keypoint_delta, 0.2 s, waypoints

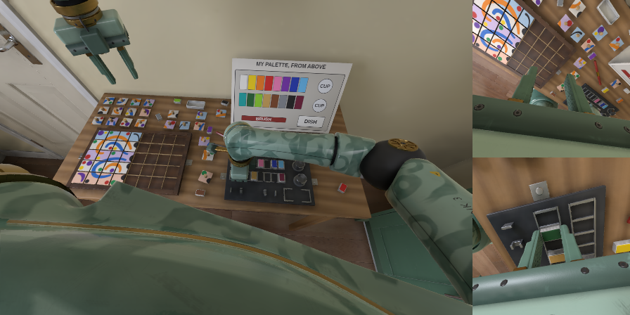R 13 555 231, 0 100 1, 7 -1 100, 29. L -284 286 384, 0 100 -1, 93 0 37, 44. Base. Camera 583, 0 88 47, 100 0 0

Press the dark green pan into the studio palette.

R500497500502501528498501470 L500500501 B500500500
